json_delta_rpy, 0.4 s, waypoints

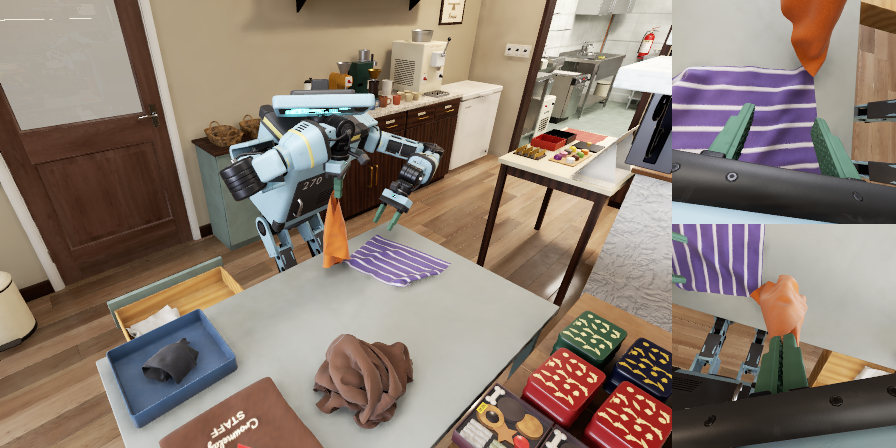R 366 -164 1131, -1 0 -100, 47 -88 -1, 2. L 391 46 944, -4 -64 -77, -100 7 0, 60. Base. Camera 1114 -904 1649, -61 60 -51, 70 72 0

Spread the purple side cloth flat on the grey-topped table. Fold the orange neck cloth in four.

{"right": {"position": {"x": -1.0, "y": 3.3, "z": 2.1}, "rotation": {"roll": 0.2, "pitch": -0.2, "yaw": 15.4}, "grip": 0.03}, "left": {"position": {"x": -0.1, "y": 0.0, "z": 0.0}}, "base": {"forward": 0.1, "left": -0.1, "turn_left": 0.0}}
